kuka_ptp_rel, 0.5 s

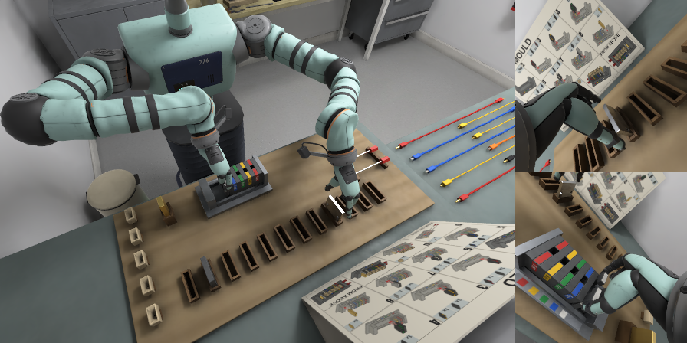R joints 112 54 -84 119 -136 96 -116, 483 -59 97, -13 -1 -99, 99 0 -12, 35, tips 13 7 104, 13 72 105, 5 37 53. L joints 83 50 -51 83 82 -92 76, 675 176 87, 0 -1 -100, -100 0 0, 52, tips 12 6 105, 12 -82 106, 5 -36 62. Torso joints 169. Camera 864 -145 646, -53 26 -81, 45 89 -1

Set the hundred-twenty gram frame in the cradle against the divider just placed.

R: PTP_REL {A1 -0.21, A2 -1.36, A3 -1.68, A4 1.82, A5 -5.27, A6 0.12, A7 4.09}
R: GRIP(20.0)
L: PTP_REL {A1 -0.03, A2 -0.02, A3 0.02, A4 -0.14, A5 -0.02, A6 0.10, A7 -0.15}
L: GRIP(52.4)
